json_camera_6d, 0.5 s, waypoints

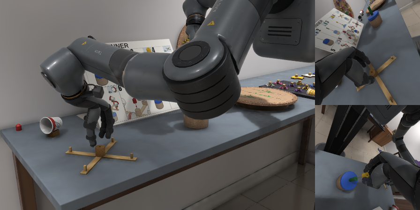R 131 -120 978, -15 95 27, 14 29 -95, 13, tips 17 31 123, 25 61 125, 6 60 124, -13 41 58. L -152 83 794, 1 96 29, -36 27 -89, 40, tips 16 -19 123, 26 -75 125, 6 -75 124, -13 -40 67. Base. Camera 360, -1 -96 -28
{"right": {"position": [0.131, -0.120, 0.978], "rotation": [0.977, 0.107, 0.183, 0.145, 0.291, -0.946], "gripper": 0.013, "thumb": [0.017, 0.031, 0.123], "index": [0.025, 0.061, 0.125], "middle": [0.006, 0.060, 0.124], "ring": [-0.013, 0.041, 0.058]}, "left": {"position": [-0.152, 0.083, 0.794], "rotation": [0.932, 0.100, -0.348, -0.362, 0.272, -0.891], "gripper": 0.040, "thumb": [0.016, -0.019, 0.123], "index": [0.026, -0.075, 0.125], "middle": [0.006, -0.075, 0.124], "ring": [-0.013, -0.040, 0.067]}, "base": [0.000, 0.000, 0.000]}

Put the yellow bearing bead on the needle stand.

{"right": {"position": [0.131, -0.080, 0.990], "rotation": [0.977, 0.107, 0.183, 0.145, 0.291, -0.946], "gripper": 0.000, "thumb": [0.017, 0.035, 0.121], "index": [0.025, 0.058, 0.124], "middle": [0.006, 0.058, 0.123], "ring": [-0.013, 0.041, 0.058]}, "left": {"position": [-0.152, 0.083, 0.794], "rotation": [0.932, 0.100, -0.348, -0.362, 0.272, -0.891], "gripper": 0.040, "thumb": [0.016, -0.018, 0.123], "index": [0.026, -0.075, 0.125], "middle": [0.006, -0.075, 0.124], "ring": [-0.013, -0.040, 0.067]}, "base": [0.000, 0.000, 0.000]}
